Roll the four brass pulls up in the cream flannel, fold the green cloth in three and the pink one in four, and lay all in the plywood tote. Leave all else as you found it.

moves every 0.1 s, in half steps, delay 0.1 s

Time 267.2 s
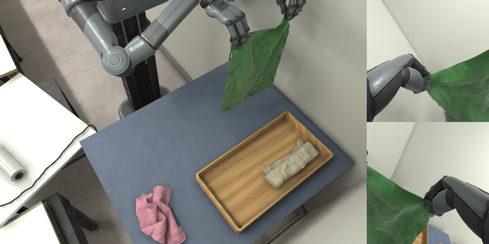C560 R540655414539586467545451426000t517544622i524556624m506555624r487551621e444673411 L583655443520585452444550566000t517460624i524448625m506451625r487452621e547697539

hold
hold
R505498510
R506498511
L503500505
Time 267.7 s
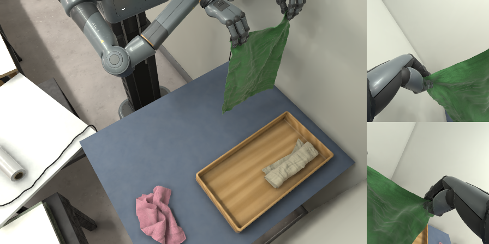C560 R540655415540586467545451426000t517544622i524556624m506555624r487551621e444673412 L584655444520585452444550566000t517460624i524448625m506451625r487452621e547697539

hold
R503498508
hold
hold
hold
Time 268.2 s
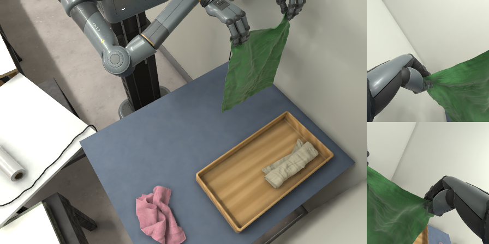C560 R541655415540586467545450426000t517544622i524556624m506555624r487551621e444673412 L584655444520585452444550566000t517460624i524448625m506451625r487452621e547697539

B505500500
B518500500
B533500499
B544500499
L520514480 B551500498
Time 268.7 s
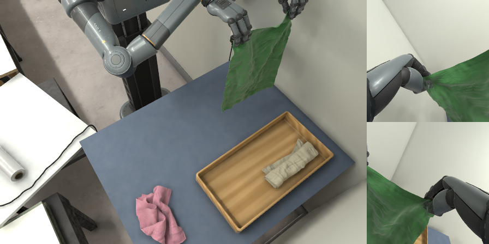C560 R544653410540585466545449427000t517544622i524556624m506555624r487551621e451673401 L587653439521585451444551565000t517460624i524448625m506451625r487452621e554697529

B553500498
B549500499
B539500500
R495492514 B525500500
B510500500
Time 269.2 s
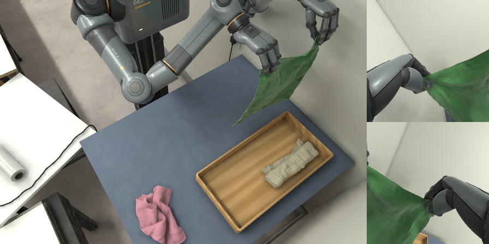C560 R560656386539586467545451426000t517544622i524556624m506555624r487551621e462673383 L603656415520586452444550566000t517460624i524448625m506451625r487452621e565697510

hold
hold
hold
hold
hold
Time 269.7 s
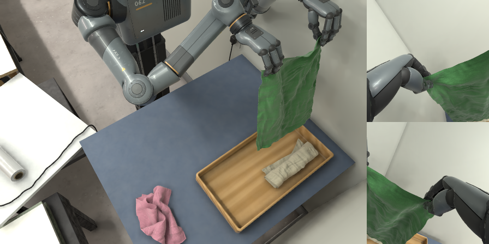C560 R560654386540586467545450426000t517544622i524556624m506555624r487551621e464673381 L603655414520585452444550566000t517460624i524448625m506451625r487452621e567697508

hold
hold
hold
hold
hold
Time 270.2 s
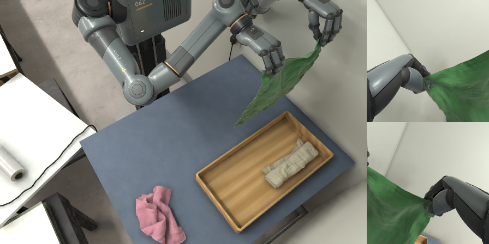C560 R560655385540586467545450426000t517544622i524556624m506555624r487551621e464673381 L603655414520585452444550566000t517460624i524448625m506451625r487452621e567697508

Le492510482
Le481524459
Le474530445
Le472528441
Le474522445
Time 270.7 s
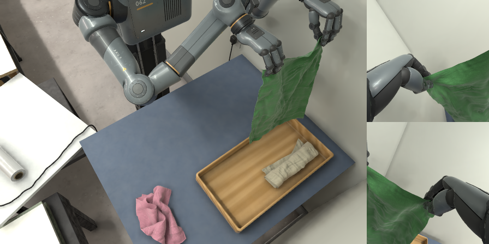C560 R561655386539586467545450426000t517544622i524556624m506555624r487551621e464673381 L604655414520585452444550566000t517460624i524448625m506451625r487452621e563701501

hold
hold
hold
hold
hold
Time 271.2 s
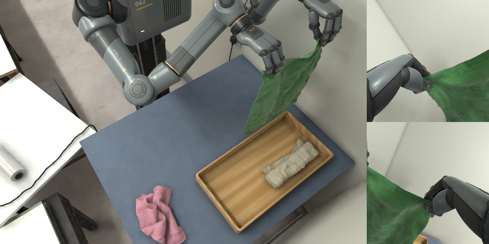C560 R561655385539586467545450426000t517544622i524556624m506555624r487551621e464673381 L604655414520585452444550566000t517460624i524448625m506451625r487452621e560704494

hold
hold
hold
hold
hold
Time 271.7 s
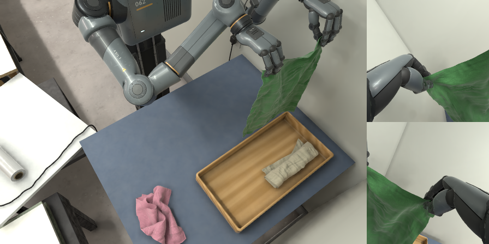C560 R561655385539586467545450426000t517544622i524556624m506555624r487551621e464673381 L604655414520585452444550566000t517460624i524448625m506451625r487452621e560704494

hold
hold
hold
hold
hold
